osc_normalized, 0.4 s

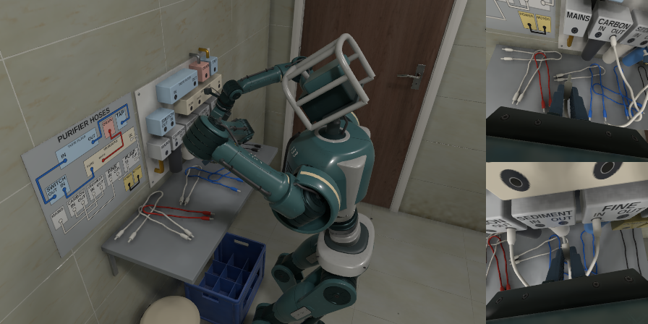R 548 -231 1043, 50 4 -87, 11 -99 1, 13. L 433 15 1062, 66 -10 -75, -15 -99 0, 13. Base. Camera -62 955 1763, 30 -78 -56, -93 -37 1

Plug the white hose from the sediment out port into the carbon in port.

[0.022, 0.004, 0.006, 0.000, 0.000, -0.042, 1.00, 0.000, 0.000, 0.000, 0.000, 0.000, 0.000, 1.00, 0.000, 0.000, 0.000]
